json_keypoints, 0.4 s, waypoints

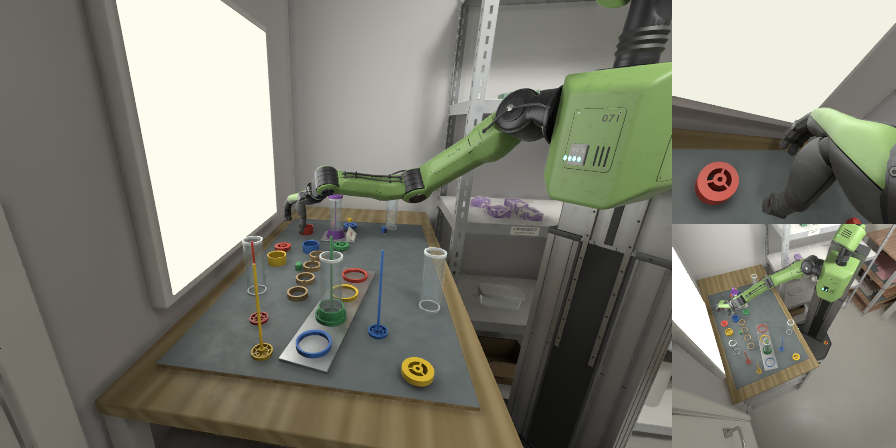R 489 -626 88, 7 -25 -97, 25 -93 26, 64, tips 15 7 125, 24 86 125, 7 86 126, -10 40 66. Base. Camera 802 302 412, -43 -85 -32, -89 45 0
{"arm": {"points": [481.5, -595.8, 203.5, 479.0, -586.6, 76.7, 499.7, -664.9, 98.4], "thumb": [15.0, 7.1, 124.8], "index": [23.6, 85.8, 125.3], "middle": [6.6, 85.9, 125.5], "ring": [-10.0, 39.9, 65.7]}, "base": [0.0, 0.0, 0.000]}

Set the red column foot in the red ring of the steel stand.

{"arm": {"points": [461.7, -691.3, 202.3, 430.0, -657.3, 84.0, 436.7, -740.6, 87.9], "thumb": [15.1, 6.7, 124.7], "index": [23.6, 86.0, 125.3], "middle": [6.6, 86.1, 125.6], "ring": [-10.0, 40.1, 65.0]}}
